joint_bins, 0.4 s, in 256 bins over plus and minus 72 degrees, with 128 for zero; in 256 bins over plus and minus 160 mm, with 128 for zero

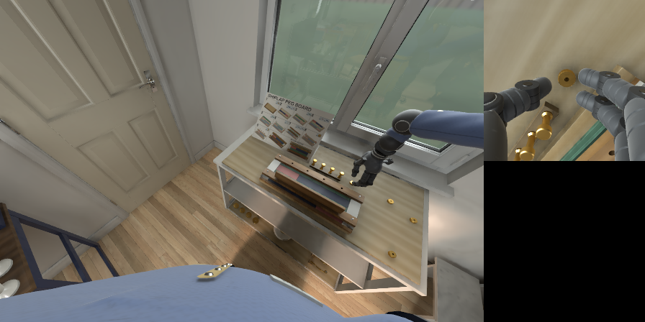R joints 100 55 -124 98 -64 2 -54, 737 -464 803, 0 0 -100, -99 -10 0, 30, tips 0 -27 176, 15 26 178, -15 26 178. Torso joints 705. Base. Camera 132 10 1516, 63 15 -76, 23 -97 -1

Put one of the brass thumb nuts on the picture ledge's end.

126 127 128 127 129 127 128 52 128 128 128 128 128 128 128 128 128 128 128 128 128
